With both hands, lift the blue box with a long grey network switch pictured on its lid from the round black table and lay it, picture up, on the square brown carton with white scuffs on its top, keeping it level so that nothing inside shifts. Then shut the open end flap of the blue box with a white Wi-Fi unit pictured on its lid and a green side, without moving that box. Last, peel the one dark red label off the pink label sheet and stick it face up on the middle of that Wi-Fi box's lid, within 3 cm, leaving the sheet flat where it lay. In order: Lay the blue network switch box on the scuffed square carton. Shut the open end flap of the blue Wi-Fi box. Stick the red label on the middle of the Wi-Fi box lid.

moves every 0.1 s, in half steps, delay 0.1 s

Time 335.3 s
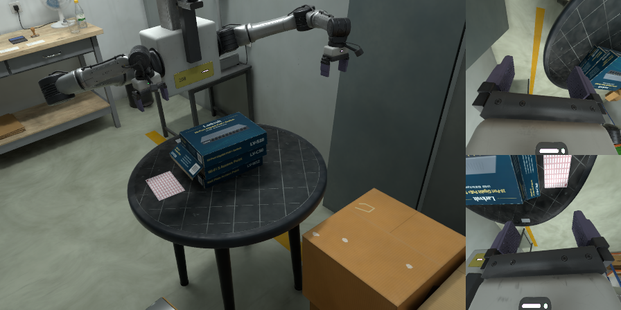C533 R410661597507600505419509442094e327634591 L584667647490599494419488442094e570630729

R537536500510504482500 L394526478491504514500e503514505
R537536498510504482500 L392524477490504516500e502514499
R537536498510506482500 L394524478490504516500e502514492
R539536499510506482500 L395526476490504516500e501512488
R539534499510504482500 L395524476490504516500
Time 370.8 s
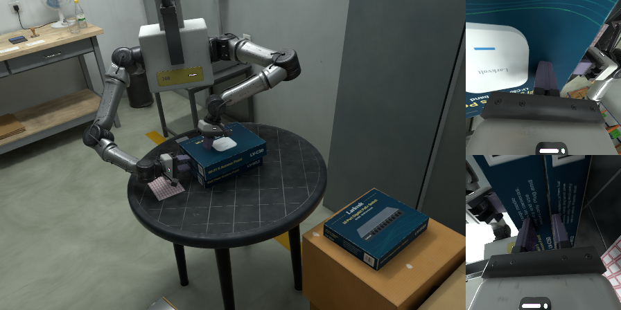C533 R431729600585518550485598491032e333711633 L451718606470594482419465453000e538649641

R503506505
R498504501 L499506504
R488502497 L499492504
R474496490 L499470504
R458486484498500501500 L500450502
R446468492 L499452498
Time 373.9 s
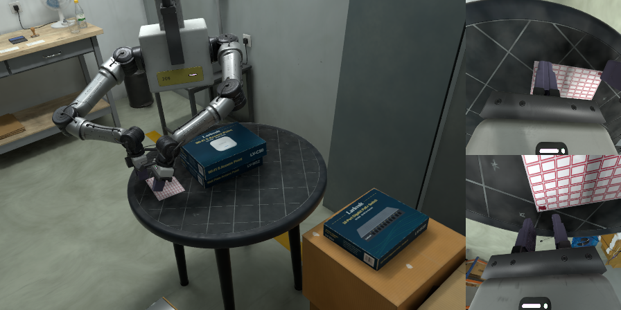C533 R381739594500600500548500412032e308685630 L402737565463591479452501588000e481669621

R500500500
hold
R500502500500500500491
R503510495 L500510502
R506520491499500498500 L501520502
R509526490497500497500 L501526502502500500500
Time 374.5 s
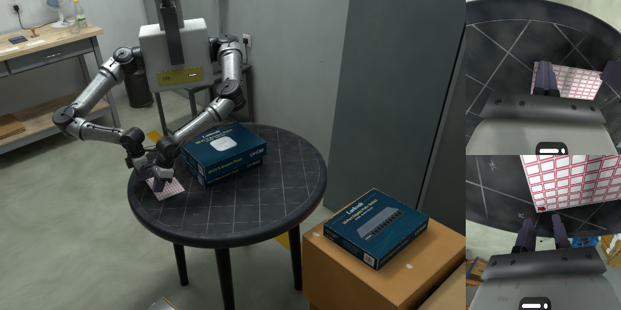C533 R382740594500600500548500412032e309686630 L402738565463591479452501588000e481670621

R506526491 L502524500
R503518495 L500520500
R501512496 L500516500
R500508498 L500514500e494502501
R500508500 L500514500
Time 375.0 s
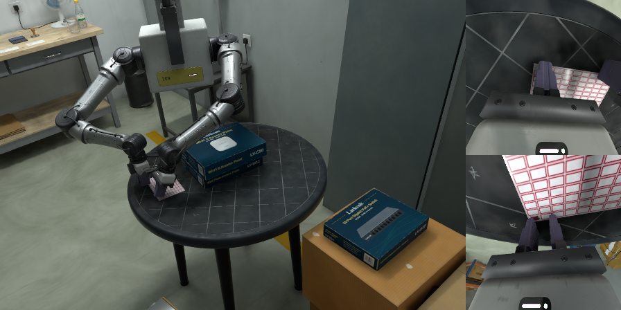C533 R383745592501600498548498412023e310688630 L402744565463591480452500588000e480674622

R500510502 L500514500
R500514502
hold
hold
R500504502498500500477
R500494502
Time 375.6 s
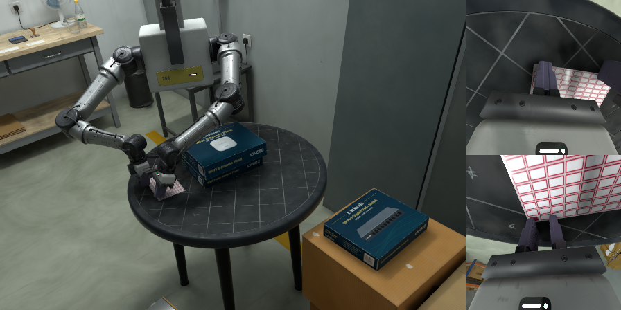C533 R383746592501600499548498412023e311688630 L402744565463591480452500588000e479673622

R499494506500500500500
R496494509
R493498513502500500500
R493500513
R493500511501500502500
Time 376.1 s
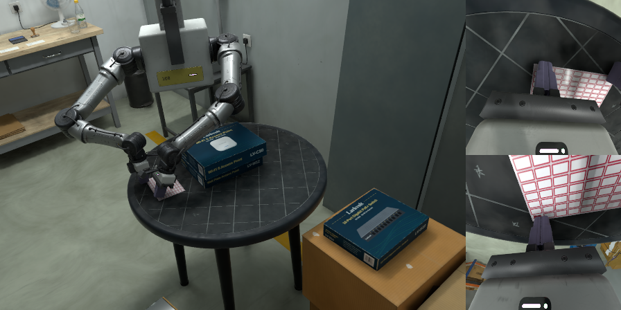C533 R382745593501600499548498412000e309688630 L402744565463591480452500588000e479673622

R493500511
R496502507502500500500
R499506504
R500506500
R500506500
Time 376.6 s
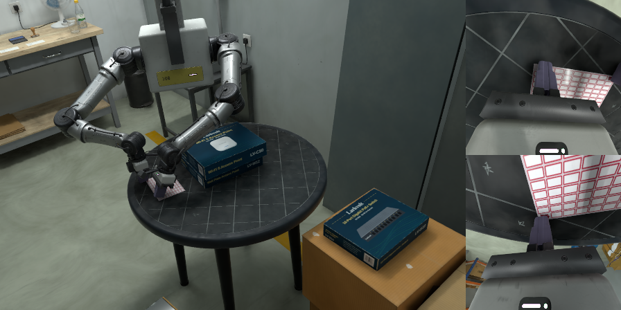C533 R381745595500600500548500412000e309688631 L402744565463591480452500588000e479673622

R500506500
R500508502
hold
R499508504
R497508505
R496508507
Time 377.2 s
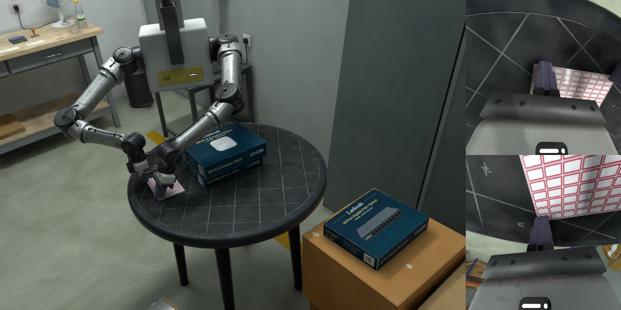C533 R381746595501600500548500412000e308688631 L402744565463591480452500588000e479673622

hold
R496508509
hold
hold
hold
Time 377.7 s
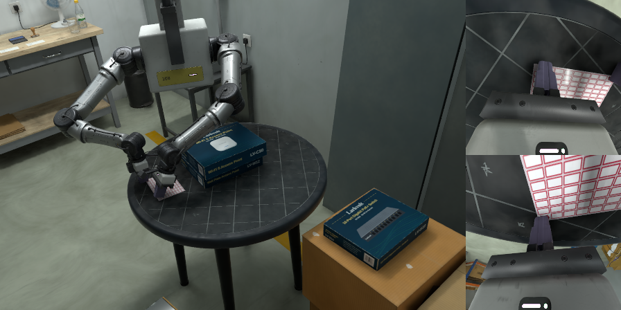C533 R381746595501600499548499412000e308688632 L402744565463591480452500588000e479673622

R496508509
hold
R495508511
hold
R496508509
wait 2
R496508509
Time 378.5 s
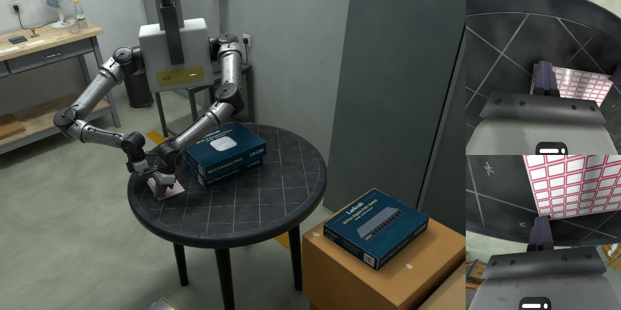C533 R381746596501600499548499412000e308688632 L402744565463591480452500588000e479673622

R495508511
R493508513
hold
R495508511
R495508511
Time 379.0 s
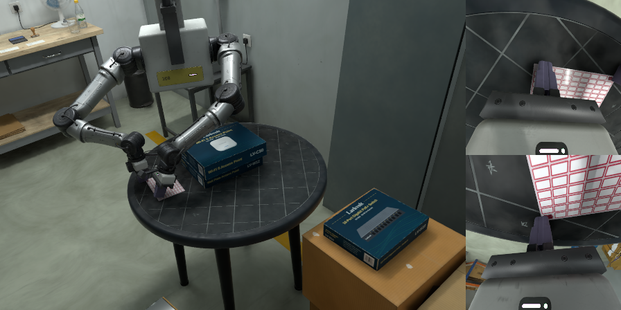C533 R380746597501600499548499412000e307688632 L402744565463591480452500588000e479673622

R495508511
hold
hold
R495508513
R492508515
hold
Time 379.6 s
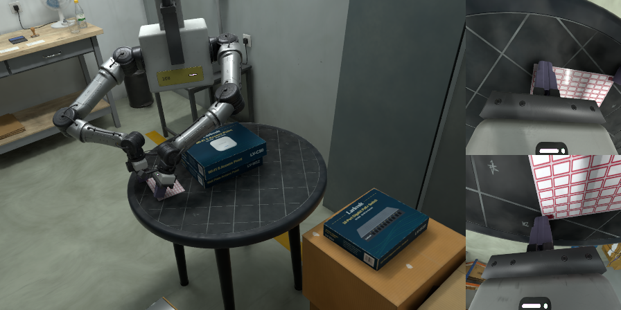C533 R380746597501600499548499412000e306688633 L402744565463591480452500588000e479673622

hold
hold
R492508515
R492508519
R492508517
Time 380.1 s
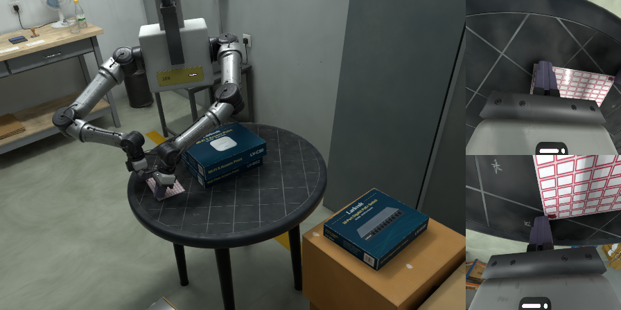C533 R380746598501600499548499412000e306688633 L402744565463591480452500588000e479673622

hold
hold
hold
R499500504
R502492499
R510490484
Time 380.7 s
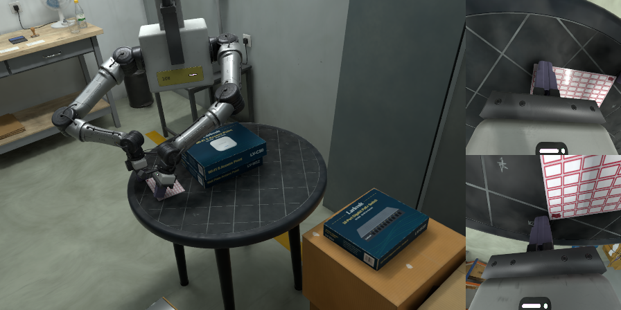C533 R379746599500600500548500412000e306688633 L402744565463591480452500588000e479673622

R517496471
R518500467
R517500469
R510504482
R503510497
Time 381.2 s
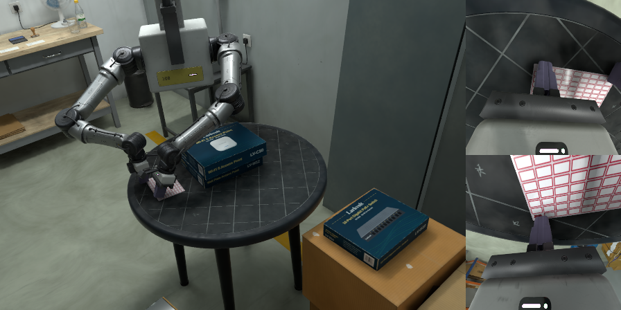C533 R383744592500600500548500412000e311688629 L402744565463591480452500588000e479673622

R500512502
R500510502
R499508506
R496508509
R493508513
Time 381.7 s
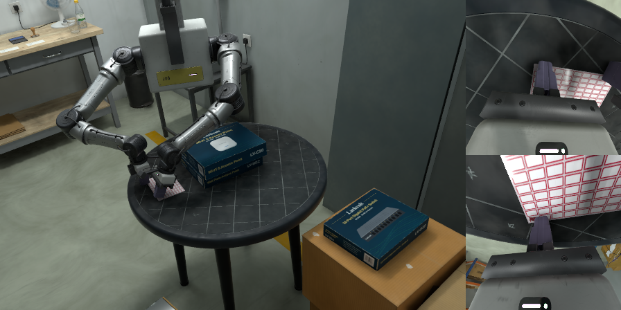C533 R383746591500600500548500412000e311689629 L402744565463591480452500588000e479673622

R492508517
R492508519
R492508519
R492508519
R492508519
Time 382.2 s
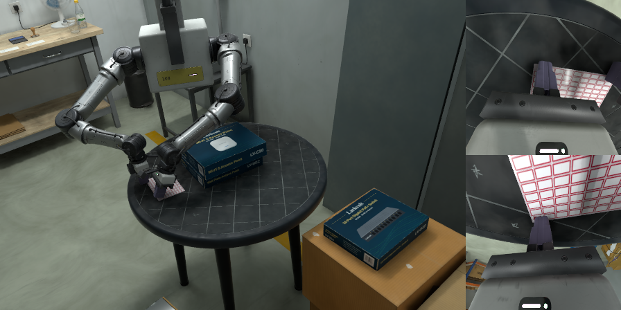C533 R382746593501600499548499412000e310689631 L402744565463591480452500588000e479673622

R492508519
R492508519
R492508517
R492508517
R492508519
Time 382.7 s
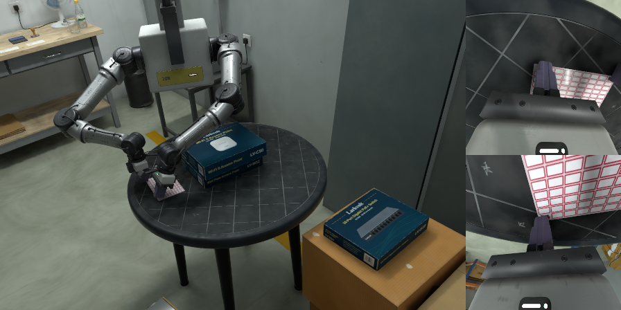C533 R381746596501600499548499412000e308689632 L402744565463591480452500588000e479673622

R492508517
R494508515
hold
hold
hold
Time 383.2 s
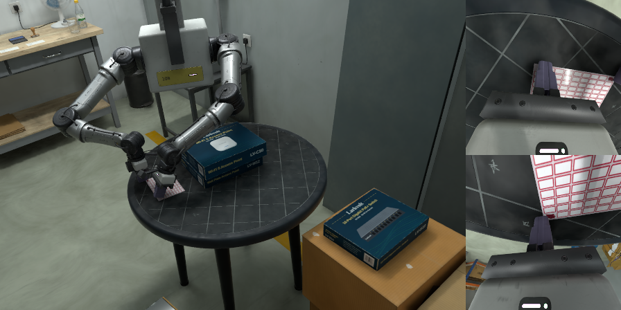C533 R380746597501600499548499412000e307689633 L402744565463591480452500588000e479673622

R499500506501500502517
R501494502
R503494495
R506496491
R506500491500500498500
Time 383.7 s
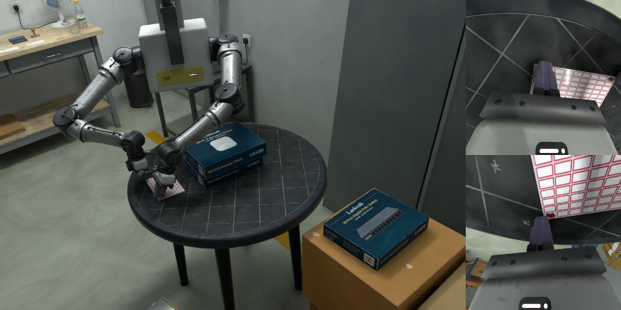C533 R380745596500600500548500412004e308688632 L402744565463591480452500588000e479673622

R506500491499500498500
R506500491
R506500491
R503502495
R500504500
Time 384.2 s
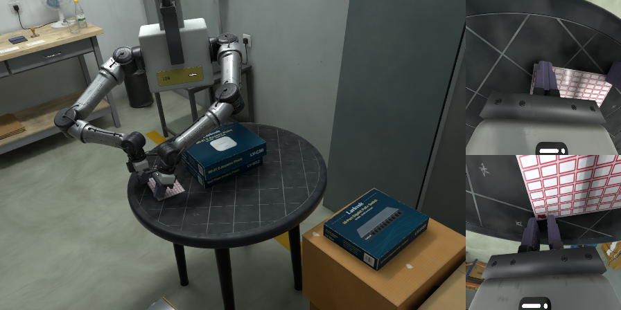C533 R382745594501600499548499412017e309689631 L402744565463591480452500588000e479673622

R500508502
R500508502
R501508502
R501510502
hold
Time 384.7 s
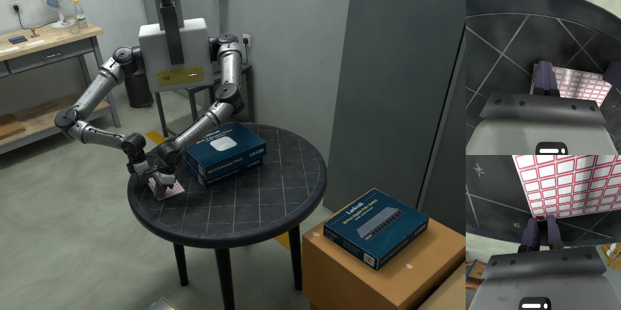C533 R382746594501600499548499412017e309689631 L402744565463591480452500588000e479673622

hold
R501510504500500500497
hold
R501510504498500500496
hold
R501510502
hold
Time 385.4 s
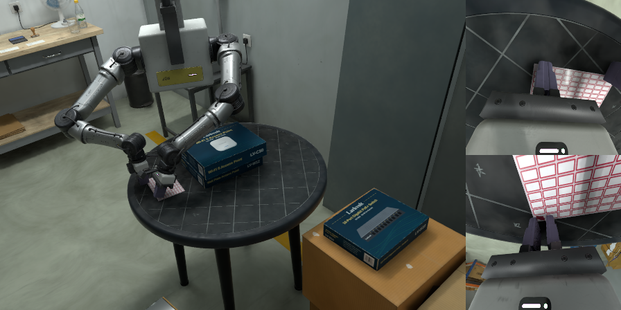C533 R382746594501600499548498412014e309689631 L402744565463591480452500588000e479673622

hold
hold
hold
R499510504
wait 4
R499506504502500500500
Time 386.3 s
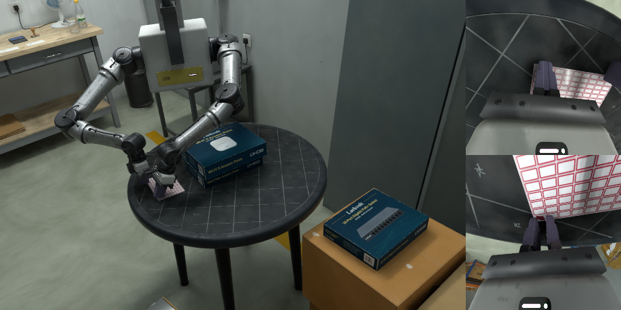C533 R382746594501600498548498412014e309689631 L402744565463591480452500588000e479673622

R499504504503500503496
hold
R499504504500500500496
hold
hold
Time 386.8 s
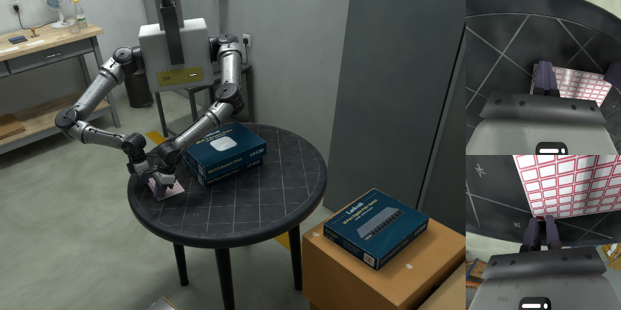C533 R382746594501600500548499412013e309689631 L402744565463591480452500588000e479673622

R499504504502498500497
hold
R501504502500500502497
hold
hold
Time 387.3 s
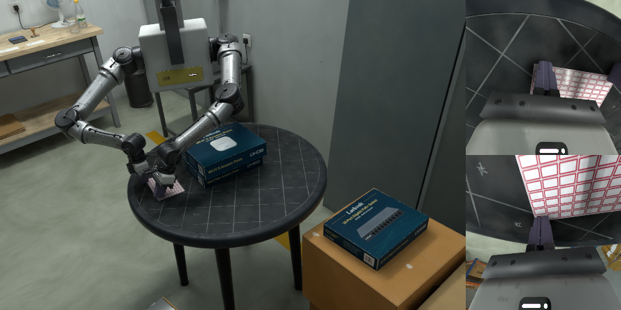C533 R382746594500600500548500412000e309689631 L402744565463591480452500588000e479673622

hold
hold
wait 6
R501502502
R501498502
R501496502
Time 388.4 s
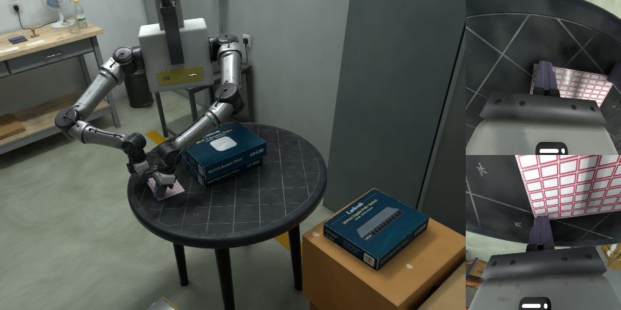C533 R382746594500600500548500412000e310689631 L402744565463591480452500588000e479673622

R500494502
R500494502
R500494502
R501494502
R500494502
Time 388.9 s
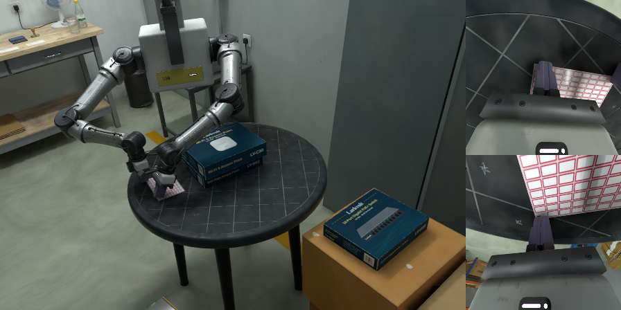C533 R382744594500600500548500412000e309688631 L402744565463591479452500588000e479673622

R500494502
R500496502
R501498502
hold
hold
hold
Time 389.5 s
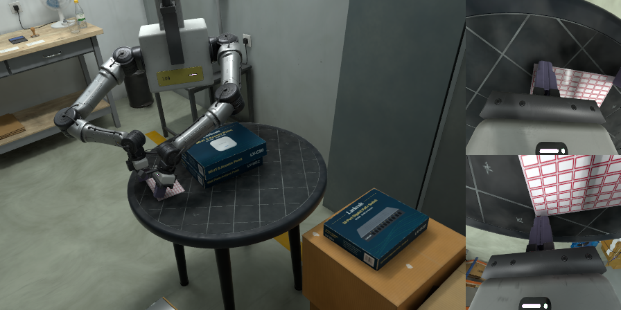C533 R382742594500600500548500412000e309688630 L402744565463591479452500588000e479673622

hold
hold
hold
R499502504
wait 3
R501494502e499492496 L503498505
R501486502e497488495 L503480505
R500472500 L502444500
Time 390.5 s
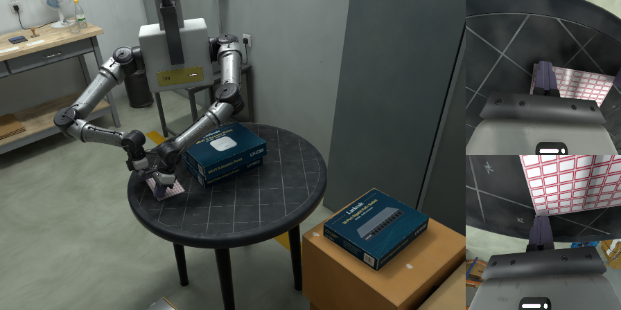C533 R382742594500600500548500412000e309687630 L402744565463591480452500588000e479673622

R499462498 L500414498
R500458498 L504402499e528436492
R502456500 L513404505e532434493
R508456502 L531412517e548440497
R514456503 L549422528e565444503
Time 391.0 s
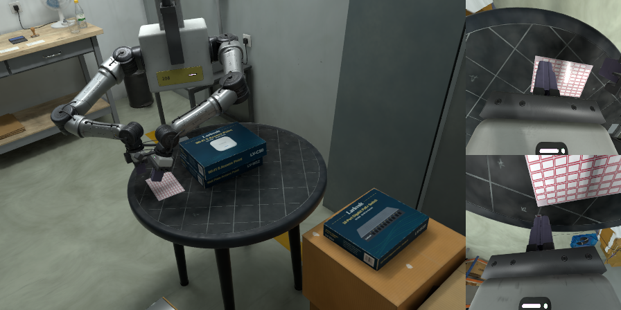C533 R382732594500600500548500412000e308683629 L403722566463591479452500588000e486659620

R525454506 L564438533
R535452508 L575454538
R539454509 L586476547
R541454509 L593490550500498500500e597482533
R543454510 L596502553e599484542
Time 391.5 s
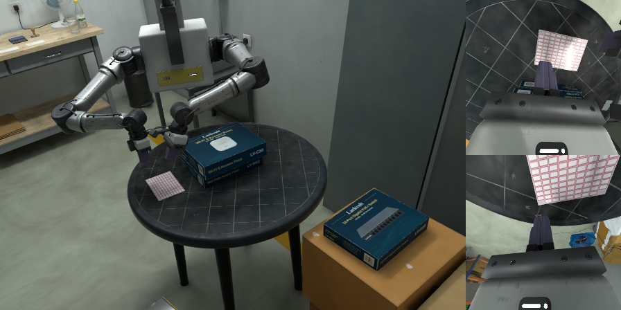C533 R390718596500600500548500412000e314678623 L424707577463591479451500587000e513647626

R545458510e537488474 L596502553e595488549
R553466512e546488472 L598502554e595494553
R565478513e554494471 L599502552e591494558
R574492517e563496469 L599506552e587500565
R582496519e567482466 L598502554e584500571
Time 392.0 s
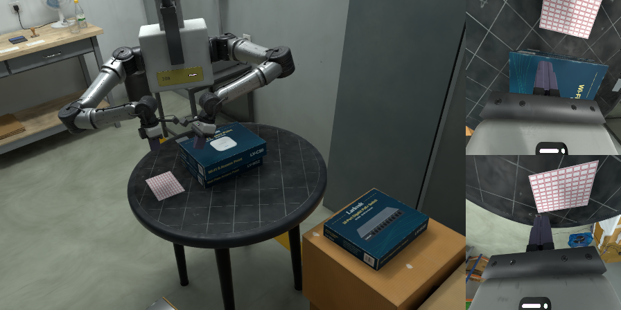C533 R405709600500600500548500412000e328676615 L450707591463590478451501587000e539644641

R582500519e571484469 L596502553502500500500e580500578
R582500517 L595502551
R582500519 L597502551
R584500519500500498500 L596500553500498498500
R582500519 L595502553
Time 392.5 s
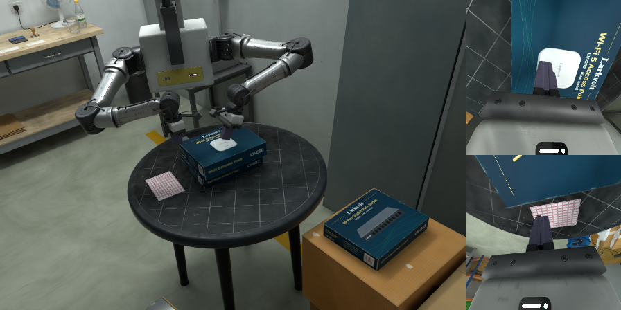C533 R427709605500600500548500412000e349675608 L476707606463590479450500587000e559645665

R582500519 L588506547e548504593
R582500519 L566516536
R582500517 L544524523
R580500517500502500500 L520528511
R576502518 L505528503
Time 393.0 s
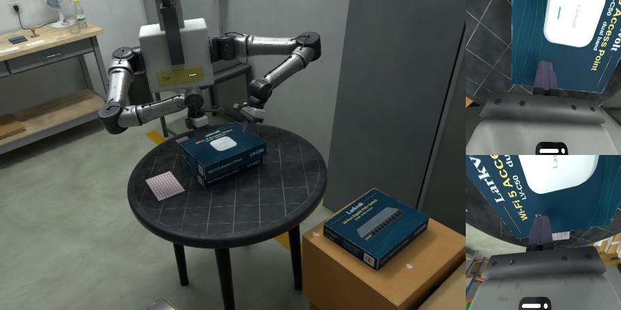C533 R448709610500600500548500412000e367675608 L494710616464591478450500587000e567647681

R562508514 L500518500
R545514510 L500508500
R523522505
R506528501
R500524500
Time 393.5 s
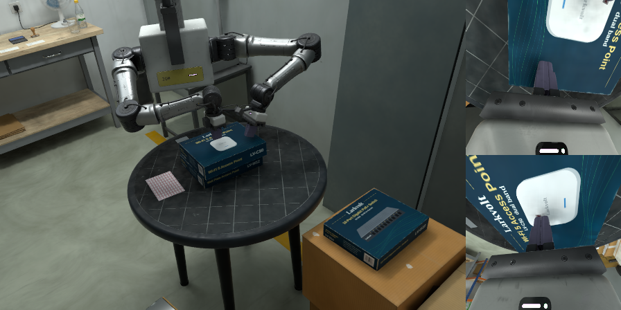C533 R462712613500600500547500412000e381676610 L495714616464591479450500586000e567649681

R500516500
hold
hold
hold
hold
hold
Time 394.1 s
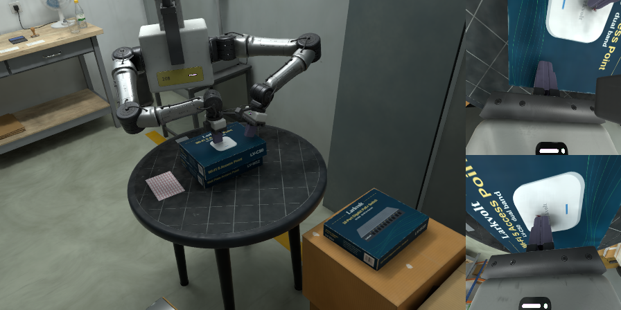C533 R462716613500600500547500412000e381678610 L494714616464591479450500586000e567649681

R499500498
R499498498
hold
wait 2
R502506500 L500506500
R502510499 L500512500
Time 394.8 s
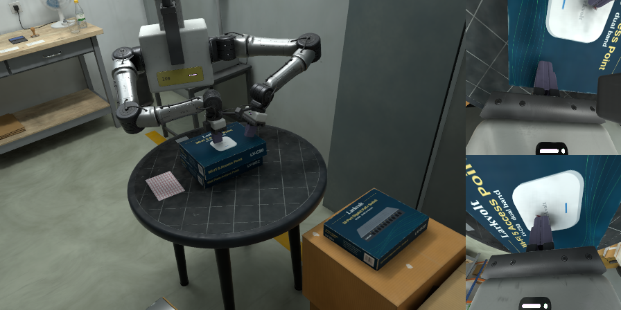C533 R462715613500600500547500412000e381678610 L494714616464591479450500586000e567649681

R500512500 L500516500
R500510500 L500518500
R500510500 L500512500
R500510500 L500512500
hold
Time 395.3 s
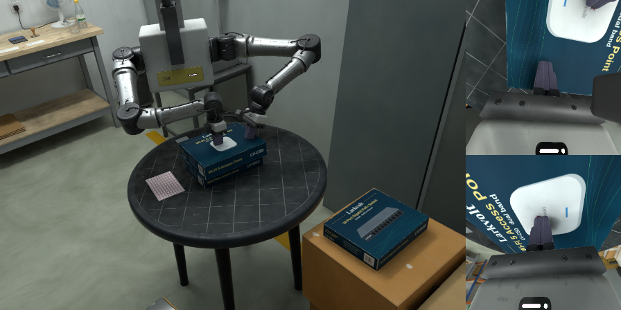C533 R463718613500600500547500412000e381679611 L494716616464591479450500587000e567650681

hold
hold
R498506500500500500516
R498504500
hold
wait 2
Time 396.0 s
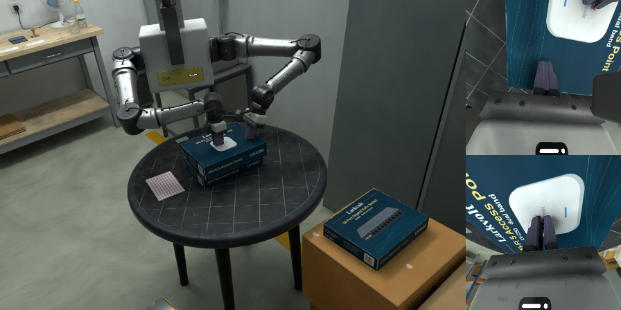C533 R463718612501600500548500412012e381680611 L494716616464591479450500587000e567650681

R497504505
hold
hold
R498500501498500500500
R500496500
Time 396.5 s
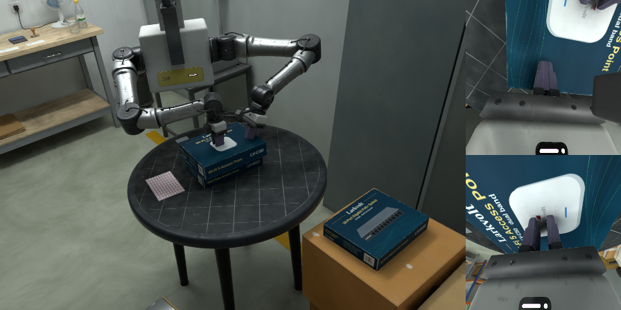C533 R463718612501600500548500412016e381680611 L494716616464591479450500587000e567650681

R501494496498500500500
R504496493
R504500491
R504500491
R504500491
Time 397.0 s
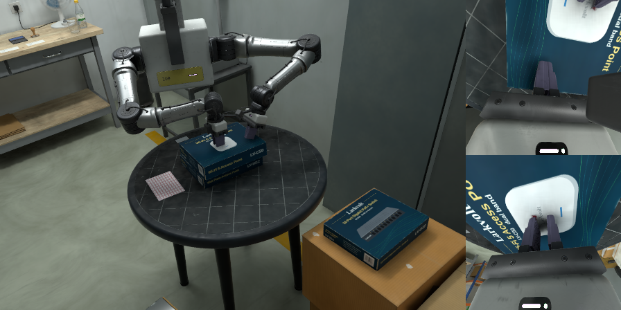C533 R463717611501600499548498412016e381679611 L494716616464591479450500587000e567650681

R504502491
R503504495
R500506500
R500508502
R498510501
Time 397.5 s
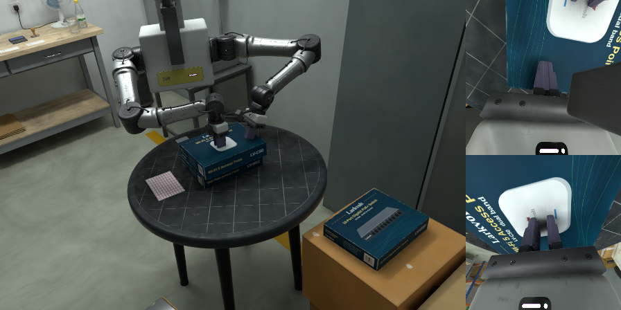C533 R464718609501600499548498412016e382679611 L494716616464591479450500587000e567650681

hold
R498510501
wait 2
R498500501500500500540
R498486501
R492462498
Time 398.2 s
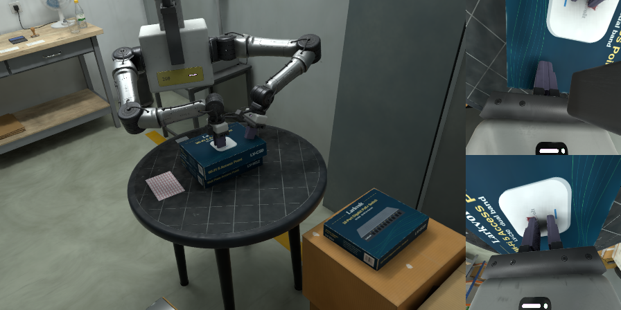C533 R464718609501600499548499412016e382679611 L494716616464591479450500587000e567650681

R487442493e491462488
R483436492
R483440492
R489464495
R496488499
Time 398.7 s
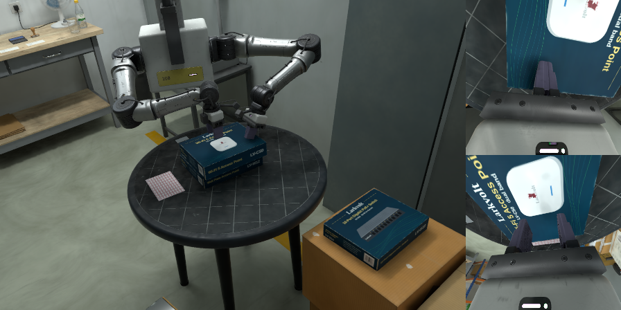C533 R461702607501600499548498412055e380670608 L494716616464591479450501587000e567650681

hold
hold
R491494502500500500538e493490496 L500502502
R481486502e483480492 L500490502501500502540
R469476501e472470489 L501466502500500502540
R461466501e462452487 L507444504500500500540
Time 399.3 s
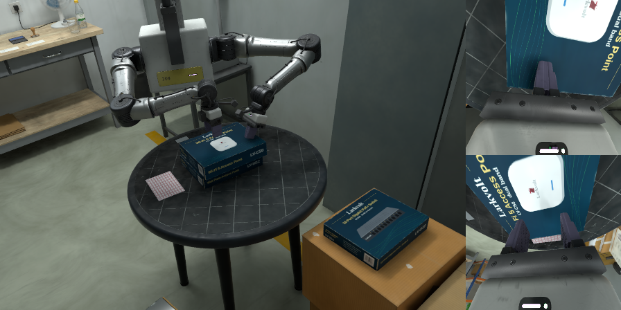C533 R459701607501600499548498412059e378668607 L494715616463591479450500586000e567650681

R455460500e451456489 L520430511500500500540
R449458498 L533426518500500500540
R448458502e450470495 L546422525500500500540
R450458503e454452495 L549420530500500500540
R451458501e453450497 L549424528500500500540
